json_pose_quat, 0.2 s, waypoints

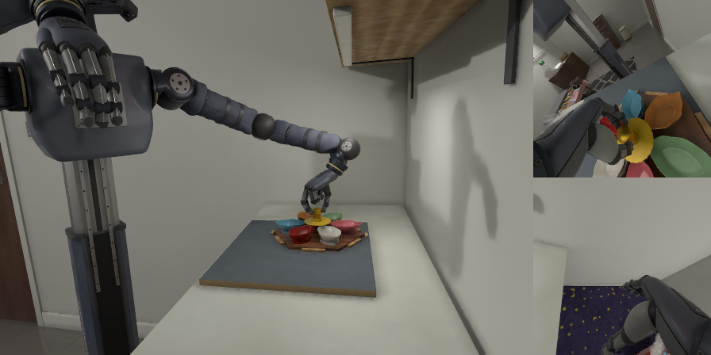R 577 -95 1258, 0 -1 -100, 100 0 0, 96, tips 15 -12 123, 21 106 124, 4 106 125, -13 107 122, -28 104 102. L 331 589 929, 0 -1 -100, 57 82 -1, 28, tips 15 -25 124, 24 -68 125, 6 -67 125, -10 -43 56, -22 -42 50. Base. Camera 1072 -217 1250, -76 62 -19, 64 77 -6
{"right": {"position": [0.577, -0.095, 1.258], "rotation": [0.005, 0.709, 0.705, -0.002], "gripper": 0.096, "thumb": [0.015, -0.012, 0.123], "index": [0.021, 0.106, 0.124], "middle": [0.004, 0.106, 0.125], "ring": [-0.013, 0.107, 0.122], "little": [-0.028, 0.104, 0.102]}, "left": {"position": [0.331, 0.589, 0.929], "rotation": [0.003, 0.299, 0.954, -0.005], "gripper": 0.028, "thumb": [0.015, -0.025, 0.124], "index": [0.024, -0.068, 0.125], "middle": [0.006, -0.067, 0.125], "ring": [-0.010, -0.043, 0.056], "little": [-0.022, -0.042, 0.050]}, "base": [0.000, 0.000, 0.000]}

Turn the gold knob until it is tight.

{"right": {"position": [0.578, -0.096, 1.258], "rotation": [0.004, 0.709, 0.705, -0.002]}, "left": {"position": [0.333, 0.588, 0.929], "rotation": [-0.001, 0.300, 0.954, -0.004], "gripper": 0.031, "thumb": [0.015, -0.023, 0.124], "index": [0.024, -0.070, 0.125], "middle": [0.006, -0.070, 0.125], "little": [-0.021, -0.041, 0.051]}}
